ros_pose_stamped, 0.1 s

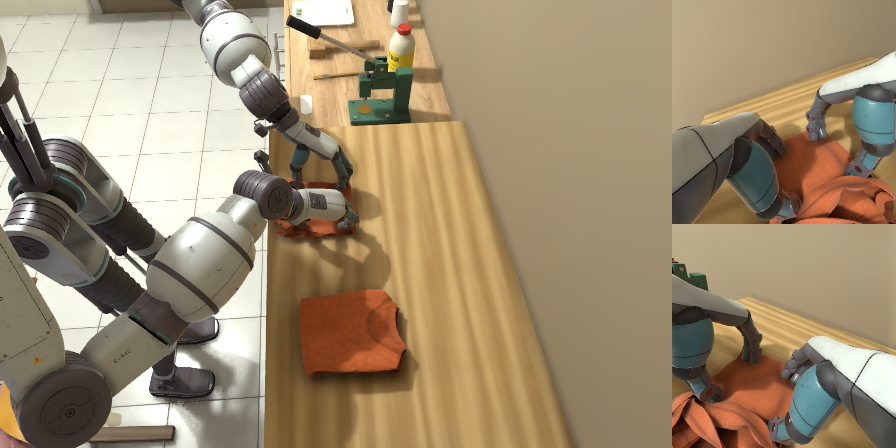R 510 -44 30, -3 29 -96, 100 7 -1, 67, tips 21 15 153, 30 103 155, 6 102 154. L 510 55 31, -2 -30 -95, -100 6 0, 67, tips 21 -15 153, 30 -103 155, 6 -102 154. Base. Camera 495 -731 922, 4 60 -80, 100 -7 0
right_pose: {position: {x: 0.5097, y: -0.0439, z: 0.0299}, orientation: {x: -0.675, y: -0.723, z: -0.097, w: 0.111}}
right_gripper: {position: 0.0675}
right_thumb: {thumb_x: 0.0213, thumb_y: 0.0147, thumb_z: 0.1529}
right_index: {index_x: 0.0297, index_y: 0.1028, index_z: 0.1545}
right_middle: {middle_x: 0.0058, middle_y: 0.1022, middle_z: 0.1542}
left_pose: {position: {x: 0.5096, y: 0.0548, z: 0.0313}, orientation: {x: 0.676, y: -0.721, z: 0.105, w: 0.109}}
left_gripper: {position: 0.0672}
left_thumb: {thumb_x: 0.0214, thumb_y: -0.0148, thumb_z: 0.1529}
left_index: {index_x: 0.0299, index_y: -0.1026, index_z: 0.1546}
left_middle: {middle_x: 0.0061, middle_y: -0.1024, middle_z: 0.1541}
base: {forward: 0.0000, left: 0.0000, turn_left: 0.000}

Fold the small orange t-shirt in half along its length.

right_pose: {position: {x: 0.5061, y: -0.0438, z: 0.0269}, orientation: {x: -0.675, y: -0.723, z: -0.097, w: 0.111}}
right_gripper: {position: 0.0759}
right_thumb: {thumb_x: 0.0213, thumb_y: 0.0123, thumb_z: 0.1529}
right_index: {index_x: 0.0297, index_y: 0.1070, index_z: 0.1545}
right_middle: {middle_x: 0.0053, middle_y: 0.1077, middle_z: 0.1547}
left_pose: {position: {x: 0.5065, y: 0.0548, z: 0.0283}, orientation: {x: 0.676, y: -0.721, z: 0.103, w: 0.112}}
left_gripper: {position: 0.0793}
left_thumb: {thumb_x: 0.0213, thumb_y: -0.0069, thumb_z: 0.1530}
left_index: {index_x: 0.0299, index_y: -0.1048, index_z: 0.1546}
left_middle: {middle_x: 0.0056, middle_y: -0.1081, middle_z: 0.1551}
